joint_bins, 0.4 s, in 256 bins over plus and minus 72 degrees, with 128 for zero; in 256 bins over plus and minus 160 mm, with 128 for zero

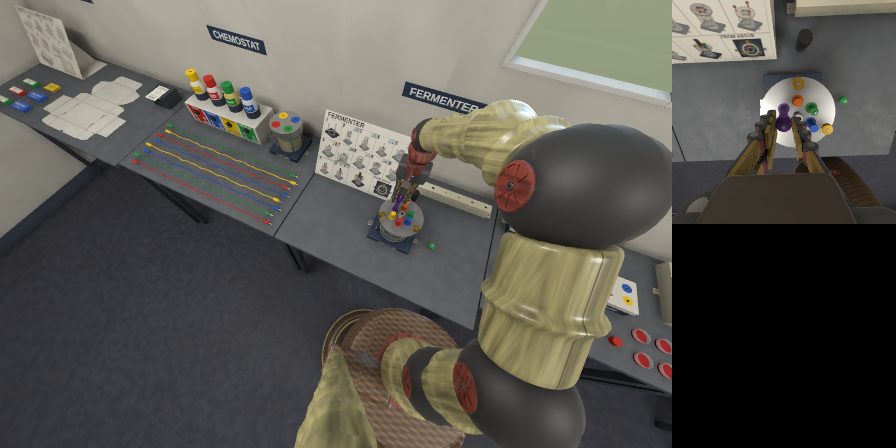R joints -20 7 32 93 0 48 21, 537 181 1024, -1 0 -100, -4 -100 0, 23. Torso joints 252. Base. Camera 34 218 1722, 40 17 -90, 40 -92 0

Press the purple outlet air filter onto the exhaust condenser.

128 129 129 128 128 126 128 20 128 128 128 128
